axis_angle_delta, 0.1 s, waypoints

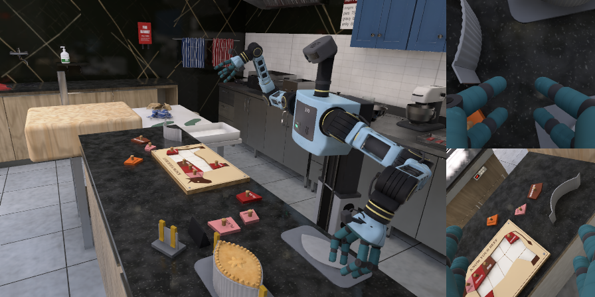R 396 -463 408, 80 -8 -60, -41 -80 -43, 112, tips 19 -66 131, 19 66 131, -19 66 131, -19 -66 131. L 322 706 111, 42 3 -91, 7 -100 0, 27, tips 19 22 131, 19 -22 131, -19 -22 131, -19 22 131. Base. Camera 736 1230 612, -20 -92 -34, -98 20 3

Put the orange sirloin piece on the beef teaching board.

right position: 0.1 -0.2 -0.1; rotation: 0.97 0.01 0.24 0.2
left position: 0.1 -0.2 0.1; rotation: 0.44 -0.11 0.89 0.8; gripper: 2.7; thumb: 0.0 0.0 0.0; index: 0.0 0.0 0.0; middle: 0.0 0.0 0.0; ring: 0.0 0.0 0.0
base: -1.4 3.3 1.3
